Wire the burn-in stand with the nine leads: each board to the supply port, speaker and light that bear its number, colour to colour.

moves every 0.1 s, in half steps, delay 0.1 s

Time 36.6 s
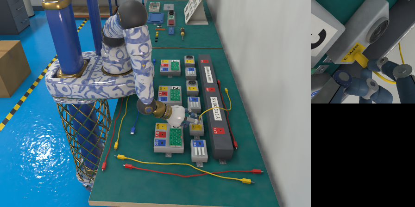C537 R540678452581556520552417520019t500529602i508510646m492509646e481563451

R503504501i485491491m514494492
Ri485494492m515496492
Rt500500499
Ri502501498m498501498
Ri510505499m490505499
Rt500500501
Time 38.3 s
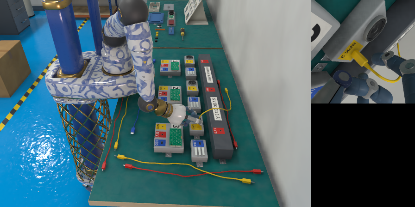C537 R539676452579557520554418520033t500529602i520511647m480512646e480560454

R484436512500504509500
R513434538498510519500
R546442565498516528500
R565460577497524535500
R566474579497530537500
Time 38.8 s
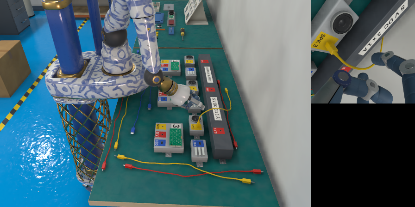C537 R545661464568573509571431514033t500529603i519511647m480511646e482539477

R564484578501536535500
R562490575503542534500
R559494569508544531500
R558496567514546529500
R556498562517548527500
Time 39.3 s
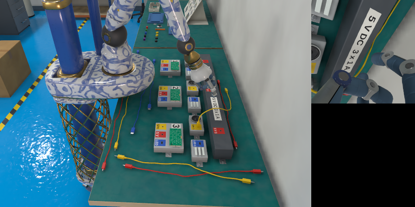C537 R561659484543590492588457478033t500529602i519511647m480511646e491534498

R555500560521546526500
R552504559525546526500
R551506556530544526500
R550510554532542525500
R550512554533540524500
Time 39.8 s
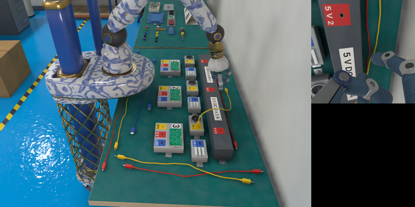C537 R575660501517598503576489436033t500529602i519511647m480511646e504543497

R550520554536538525500
R549528552537536527500
R548540550536532529500
R548552550535530528500
R539560546529524524500
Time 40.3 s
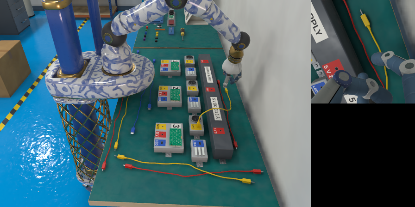C537 R586667515497595530551527418033t500529603i519511647m480511646e518560493

R526560536522518518500
R515548526513510509500
R504532514
R500514504
R498504501
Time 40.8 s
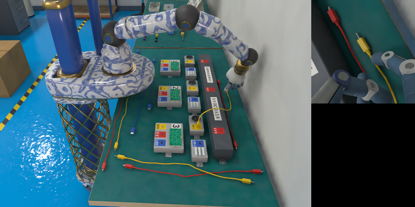C537 R591680523490589544538544418033t500529603i519511647m480511646e528580492

R500500500500500500500
hold
hold
R499506512
R500514524500502500500
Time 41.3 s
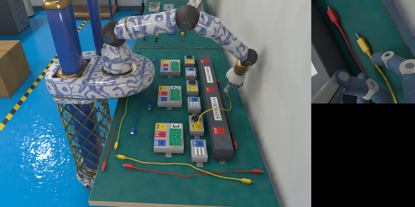C537 R591680524490589544538544418033t500529602i519511647m480511646e529580492

R500518529499504498500
R499520527499504498500
R500522522
R500524518
R500524509
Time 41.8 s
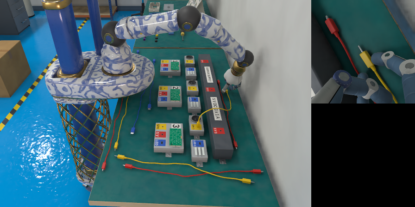C537 R591685530492590544536543417033t500529603i519511647m480511646e530582495

R499520503
R498512501
Rm499504503
Ri501501500m498506504
Ri501502500m499508504
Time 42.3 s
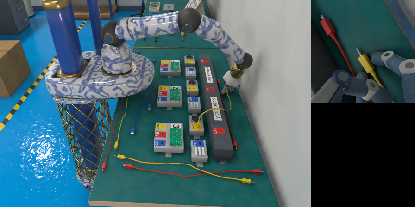C537 R591688531492590543536543417031t500529603i520511646m482508645e531584496

Ri491497501m512498501
R501508502i485492496m510497501
Ri485492495m515494495
Ri482491491m518492490
Ri480493489m520493488
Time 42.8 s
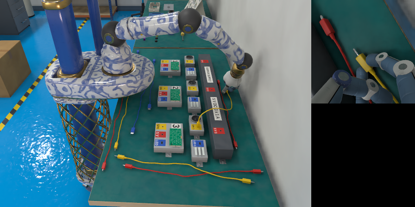C537 R591689531492590543536543417020t500529602i514505646m490504645e531584496

hold
Ri480498490m518497490
hold
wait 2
Ri478494487m521493486
hold
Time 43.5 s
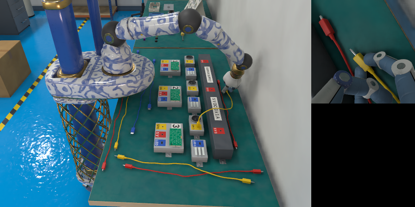C537 R591689531492590544536543417018t500529602i513502646m491501644e531585496

Rm521494486
Ri478497488m521497487
Rm520498488
Rt500499499
hold
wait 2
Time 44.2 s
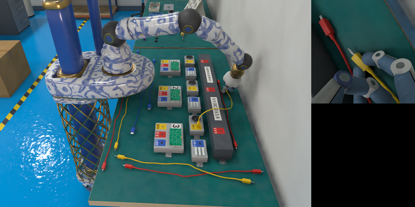C537 R591689531492590544536543417017t500528602i513499645m491498643e531585496

hold
R500486500
R499470498
R500446491495498498500
R504424480489492492500
R506414466480484485500
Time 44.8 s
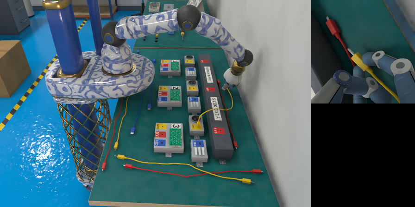C537 R591680530493591541538541417017t500528602i513499645m491498643e528575496

R507410450471478481500
R506416442466472479500
R499426436463468478500
R482442433461464479500
R466454432462462480500
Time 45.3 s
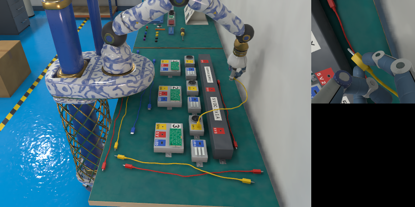C537 R592659514506599513563507422017t500528601i513499645m491498643e517554502

R453466434461460483500
R446476437461458483500
R440484438465454486500e441446510
R435490438467454487500
R433494439472452487500
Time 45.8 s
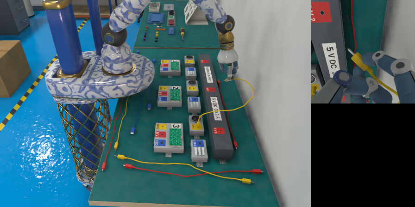C537 R579652495524596485586472457017t500528602i514499645m491498643e500537506

R431498442474450488500
R427500439479450488500
R424502438485448487500
R423504439490450485500
R420506438496450482500
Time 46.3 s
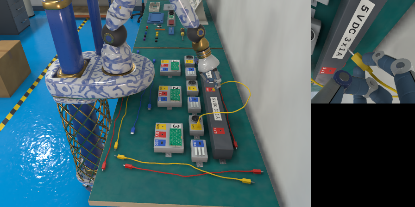C537 R562651480543589482590457502017t500528602i513499645m491498643e488530505

R417508442503452479500
R414512444509454476500
R412516449513458472500e481526414
R407520453518462467500
R403524458520466466500
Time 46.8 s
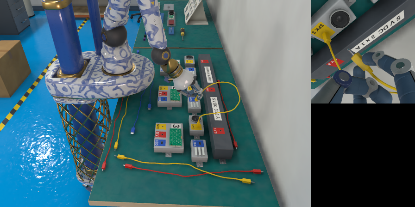C537 R537654464566575511566436538017t500528602i514499645m491498643e477534481

R401530463519472465500
R398536471520478464500
R399542475520484466500
R417552479516490473500
R440556486512494479500
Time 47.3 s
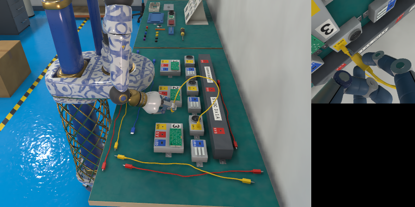C537 R512662456579549537536414537017t500528602i514499645m491498643e468553455

R470548492506496488500
R490534498
R500518500500500500500
hold
hold
